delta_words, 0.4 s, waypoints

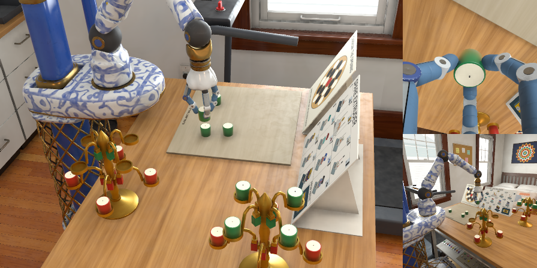R -45 834 1289, 1 100 0, 95 -1 -30, 32, tips 0 -24 147, 20 13 146, -21 12 146. Base. Camera 1050, -4 58 81, 100 6 0

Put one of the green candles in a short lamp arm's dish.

R left 108 up 20 near 53 tipleft 1 close 15t500508497i490493496m508496497
